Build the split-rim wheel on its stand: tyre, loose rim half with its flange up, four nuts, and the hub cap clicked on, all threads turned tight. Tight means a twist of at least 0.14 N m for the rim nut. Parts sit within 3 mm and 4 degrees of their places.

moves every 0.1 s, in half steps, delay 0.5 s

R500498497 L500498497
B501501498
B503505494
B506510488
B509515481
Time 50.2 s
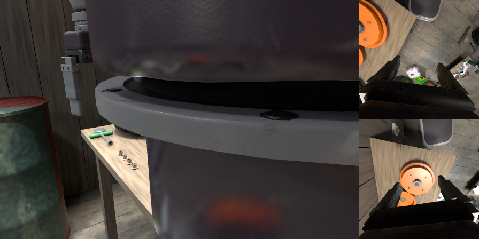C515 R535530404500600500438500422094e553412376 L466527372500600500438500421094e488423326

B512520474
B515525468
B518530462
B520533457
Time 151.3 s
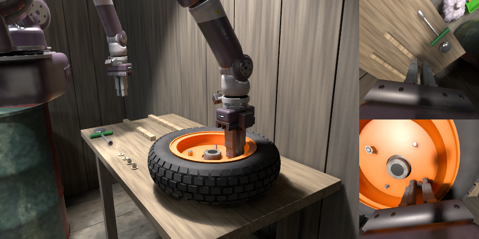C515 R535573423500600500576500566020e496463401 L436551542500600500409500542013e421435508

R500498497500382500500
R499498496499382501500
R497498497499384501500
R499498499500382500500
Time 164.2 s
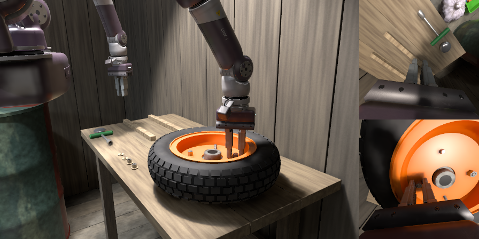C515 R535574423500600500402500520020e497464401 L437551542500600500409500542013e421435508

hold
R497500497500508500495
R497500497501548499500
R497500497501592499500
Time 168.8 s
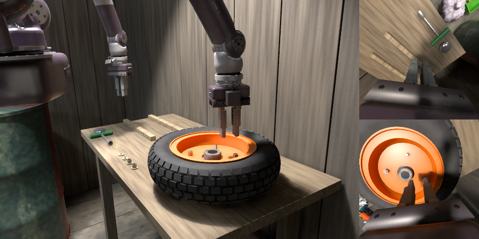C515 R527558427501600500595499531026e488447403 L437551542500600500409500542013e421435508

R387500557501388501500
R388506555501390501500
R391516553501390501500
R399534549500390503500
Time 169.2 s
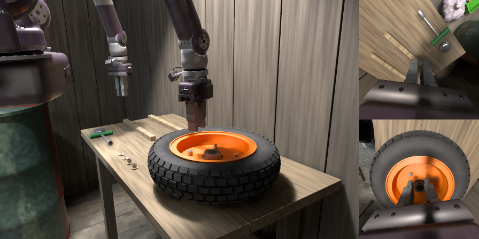C515 R507557437501600501551499586029e479443410 L436552542500600500409500542013e421435508

R410556544500390503500
R419574539501394501500
R425584536501398501500
R439580528501416501500
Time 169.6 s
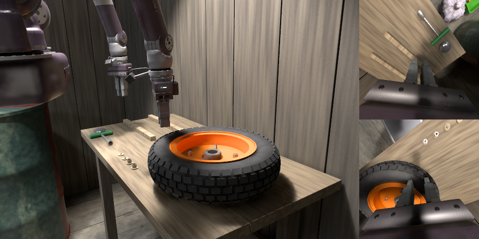C515 R484558449501600501472500596029e465441419 L436551542500600500409500542013e421435508

R457572518501440501500
R474554510501466501500
R487532504503486500500
R497516500
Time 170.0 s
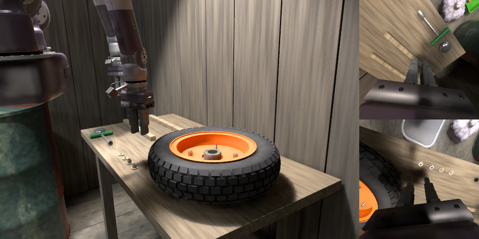C515 R464569459500600500411500546029e454450429 L437551542500600500409500542013e421435508

R499508499
hold
R499500499
hold
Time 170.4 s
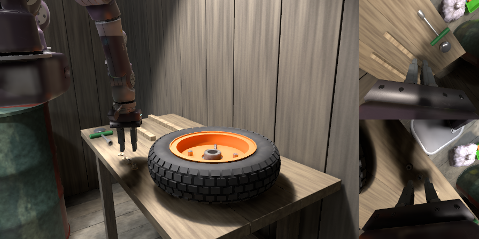C515 R454584464499600499400499500029e448465435 L436551542500600500409500542013e421435508

hold
R500506497
R500514497
R500522497
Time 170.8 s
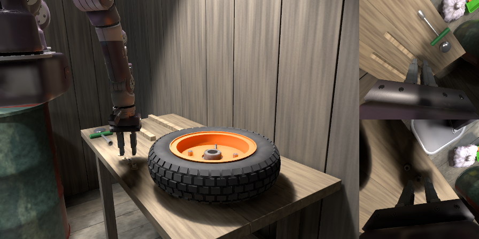C515 R454586464500600500400500499029e448466435 L436551542500600500409500542013e421435508

R500526497
R500522497
R499516496
R499508496
hold
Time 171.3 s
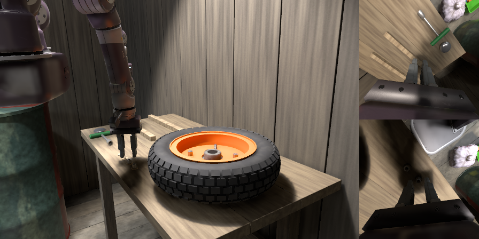C515 R454589464500600500400500500029e448468435 L437551542500600500409500542013e421435508

hold
R499498499501500501478
hold
R500498497500500500500
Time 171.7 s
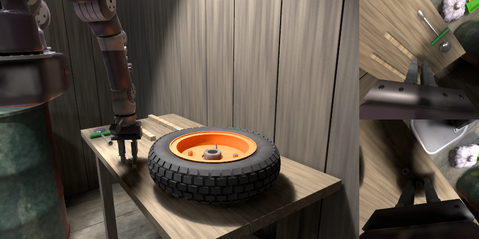C515 R454593464500600500400500500029e449473436 L437551542500600500409500542013e421435508

hold
R499498499
hold
hold
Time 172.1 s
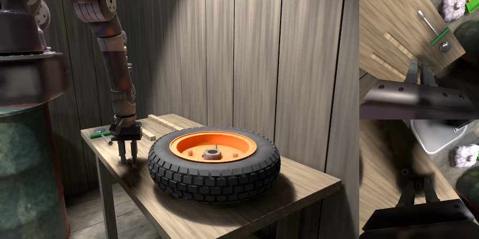C515 R454593464499600500400499500013e449473436 L436551542500600500409500542013e421435508

hold
R499490499
R500476497500498500500
R508456490500490500500
R518438484500480500500
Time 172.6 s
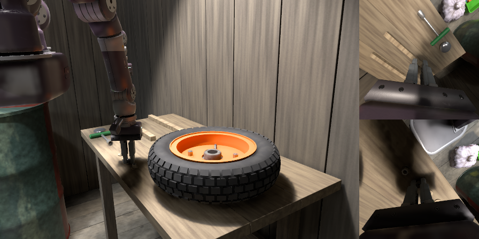C515 R454593464499600500400499500012e449473436 L436551542500600500409500542013e421435508

R531418472500462500500
R543408461499446501500
R553404452497436500500
R559406446499432499500
R565422438499430499500
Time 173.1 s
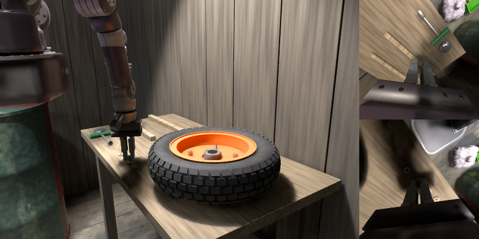C515 R456587463499600501400499494012e450465434 L436552542500600500409500542013e421435508

R574442433497428500500
R586466425497428500500
R590486418499430499500
R593498415499430499500
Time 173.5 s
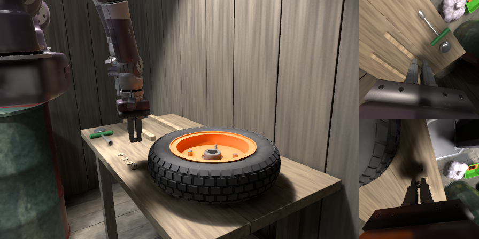C515 R466568455499600501410499456012e457446425 L437551542500600500409500542013e421435508

R596500413499428499500
R596498413499428499500
R595500414499430499500
R583508422499438499500
